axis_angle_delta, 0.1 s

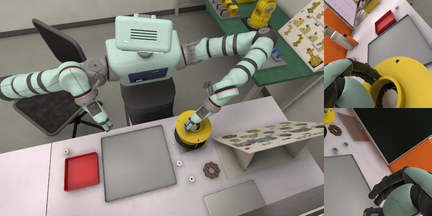R 420 -201 244, 1 0 -100, 93 37 1, 13, tips 12 26 105, 20 52 105, 6 52 105. L 459 137 161, 0 0 -100, -41 91 0, 58, tips 13 -4 105, 21 -74 105, 6 -75 105. Base. Camera 732 -68 832, -49 12 -86, 23 97 1

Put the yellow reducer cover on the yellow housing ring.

right position: 0.0 0.0 0.0; gripper: 1.4; thumb: 0.0 0.0 0.0; index: 0.0 0.0 0.0; middle: 0.0 0.0 0.0
left position: 0.0 -0.1 -0.5; rotation: 0.04 0.13 0.99 0.5; gripper: 4.3; thumb: 0.2 -3.0 -0.4; index: -0.2 1.5 -0.1; middle: 0.0 1.4 -0.2
base: 0.0 0.0 0.0
